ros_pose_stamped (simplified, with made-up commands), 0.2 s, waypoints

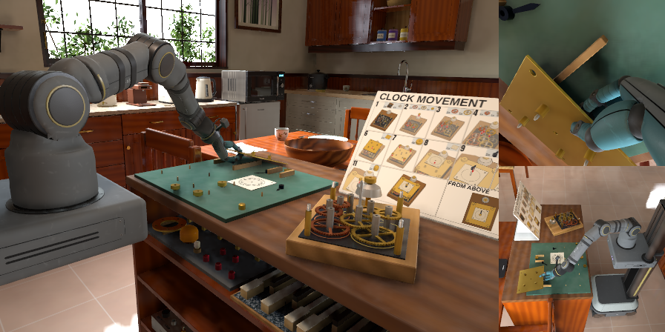R 684 241 57, 100 -1 -10, -10 -1 -100, 0, tips 13 44 101, 18 54 104, 4 54 104. Base. Camera -98 -657 323, 65 71 -26, 74 -67 1
pose: {position: {x: 0.6842, y: 0.2414, z: 0.0571}, orientation: {x: -0.522, y: 0.525, z: -0.480, w: 0.470}}
gripper: {position: 0.0000}
thumb: {thumb_x: 0.0132, thumb_y: 0.0437, thumb_z: 0.1007}
index: {index_x: 0.0178, index_y: 0.0539, index_z: 0.1042}
middle: {middle_x: 0.0041, middle_y: 0.0543, middle_z: 0.1038}
base: {forward: 0.0000, left: 0.0000, turn_left: 0.000}

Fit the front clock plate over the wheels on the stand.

pose: {position: {x: 0.6800, y: 0.2411, z: 0.0682}, orientation: {x: -0.477, y: 0.482, z: -0.523, w: 0.517}}
thumb: {thumb_x: 0.0189, thumb_y: 0.0711, thumb_z: 0.0795}
index: {index_x: 0.0168, index_y: 0.0347, index_z: 0.0962}
middle: {middle_x: 0.0041, middle_y: 0.0367, middle_z: 0.0949}
base: {forward: 0.0001, left: -0.0001, turn_left: 0.000}
